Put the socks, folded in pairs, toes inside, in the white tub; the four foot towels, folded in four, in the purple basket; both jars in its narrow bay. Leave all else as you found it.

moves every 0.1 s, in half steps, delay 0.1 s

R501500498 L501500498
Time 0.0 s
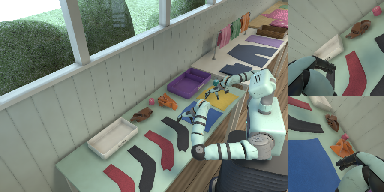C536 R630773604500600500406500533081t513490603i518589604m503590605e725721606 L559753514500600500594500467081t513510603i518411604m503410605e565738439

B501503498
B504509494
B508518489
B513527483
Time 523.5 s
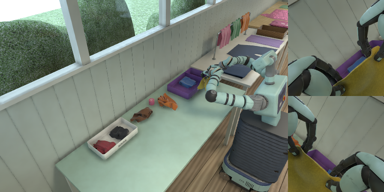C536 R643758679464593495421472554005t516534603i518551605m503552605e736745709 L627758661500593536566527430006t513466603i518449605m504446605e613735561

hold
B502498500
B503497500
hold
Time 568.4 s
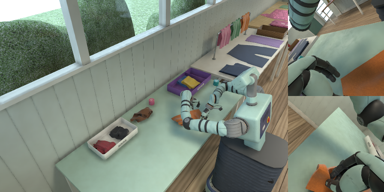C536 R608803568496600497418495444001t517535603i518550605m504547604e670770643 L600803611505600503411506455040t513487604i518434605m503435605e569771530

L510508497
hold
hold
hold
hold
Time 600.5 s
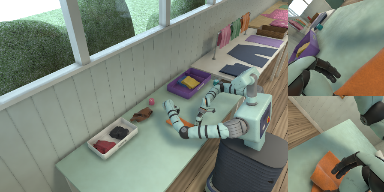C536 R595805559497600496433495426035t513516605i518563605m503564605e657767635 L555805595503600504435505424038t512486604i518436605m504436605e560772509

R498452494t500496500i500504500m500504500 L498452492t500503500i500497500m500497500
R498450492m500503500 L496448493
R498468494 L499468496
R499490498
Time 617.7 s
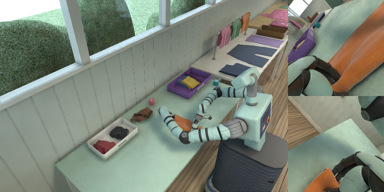C536 R585811545497600496433495426026t512519604i518558605m504558605e647771622 L543811581503600504435505424027t512481605i518441605m504441605e558774499

Rt501496501 Lt500499500i500498500
Rt501494500i500504500m500504500 Lt500502500i500497500m500496500
Rt501493500i500505500m500506500 Lt500505500i500494500m500494500
Rt501493500 Lm500494500
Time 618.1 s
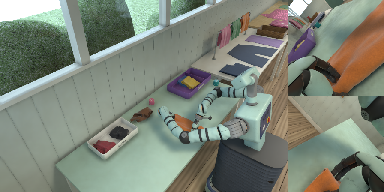C536 R585811545497600496433495426031t512515604i518559605m504559605e647771622 L543811581503600504435505424031t512481605i517437605m504437605e558774499

hold
Rt500495500i500504500m500503500 Lt500504500i501497499m500496500
R501502498t500492500i500506500m500506500 L499500498t500506500i501494499m500494500
Rt500495500i500504500m500504500 Lt501504500i501497500m500496500
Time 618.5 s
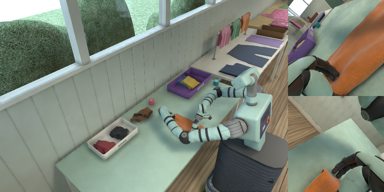C536 R585811545497600496433495426043t513509604i518565605m504565605e647771622 L543812581503600504435505424042t512486605i517431605m503431605e558774499

Rt500492499i500506500m500506500 Lt501507499i500497500m500493499
R500500500 Lt500505500
Lt500504500
R502500499 Lm500500501
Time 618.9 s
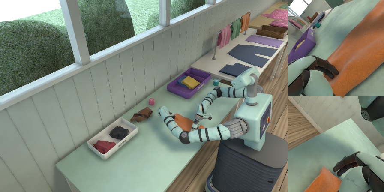C536 R585811545497600496433495426056t513502604i518571605m504572605e647771621 L543811581503600504435505424055t513493604i518427605m503424604e558774499

R504492499t500499500 L502490499m500503501
R502478499t500501501 L502476499m500504501
R502460499t500503501 L501460498
R502444499t500505501 L501444498
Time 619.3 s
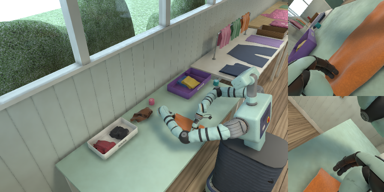C536 R585809545497600496433495426060t513500604i518572605m503573605e647769622 L543809581503600504435505424056t513495605i518427605m503425605e558773499

R502432499 L502432499
R502430499t500503500 L502430499
R504456499 L502456499
L504486499
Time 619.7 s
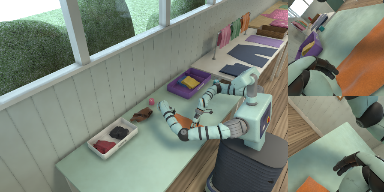C536 R585795545496600496433495426055t513505605i518573605m503573605e645760623 L543795581503600504435505424055t513495605i518427605m503427605e556765499

hold
hold
R505494511498512501500 L500492492499488498500
R508486523496522499500 L500486484499476496500
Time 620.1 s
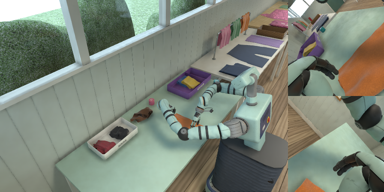C536 R585793545497600496433495426054t513506604i518573605m503573605e644758623 L543793581503600504435505424055t513495605i518427605m503427605e556765499

R507484525496526499500 L501486481499472496500
R507488525496526499500 L501488481501472496500
R507490525496526499500 L501488481500472494500
R505490526496528499500 L504490482498472494500e498488461
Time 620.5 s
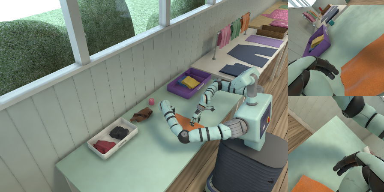C536 R586790550496600493420493441054t513506604i518573605m504573605e648756628 L543790577505600505452507412055t513495605i518427605m503427605e555764491

R505492526496528499500 L506492484498472494500
R504492524496526499500 L506492484501472496500
R503494526496526499500 L508492483501472496500
R502494524496528499500 L511494485501472496500
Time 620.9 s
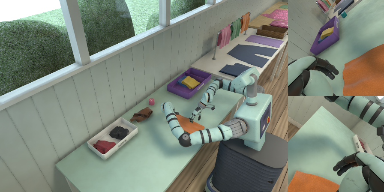C536 R587788556495599491409492459054t513506604i518573605m504573605e650754632 L544788573508600506473508404055t513495605i518427605m503427605e555761482

R502496524496528499500 L511496487501472496500
R502498524496526499500 L513498486500472494500
R502498524496526499500 L513498486500472494500
R500498525496528501500 L513498486501472496500
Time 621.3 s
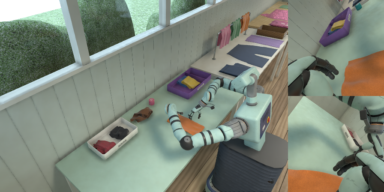C536 R587787561494599488403491477054t513506604i518573605m504573605e653753634 L545787570510599508493509401055t513495605i518427605m503427605e556759474

R500500525496528501500 L515500488501472496500
R498502525496528499500 L518502489500472494500
R498504523496528499500 L520504491500474494500
R498506523496528501500 L520504491501474496500
